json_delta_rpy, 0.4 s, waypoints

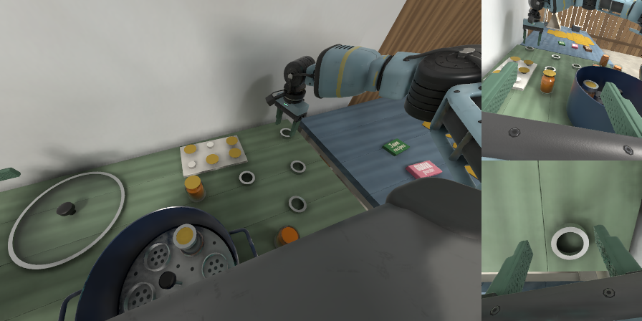R 612 -365 58, -1 1 -100, 98 21 -1, 71. L 462 330 224, 1 -100 -1, -100 -1 -1, 95. Base. Camera 187 -26 499, 58 -21 -78, -34 -94 0

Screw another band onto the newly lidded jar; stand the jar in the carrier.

{"right": {"position": {"x": 8.5, "y": -21.8, "z": -17.9}, "rotation": {"roll": -0.1, "pitch": -0.4, "yaw": 0.8}}, "left": {"position": {"x": 0.0, "y": 0.2, "z": 0.0}}, "base": {"forward": -0.1, "left": 0.1, "turn_left": 0.0}}
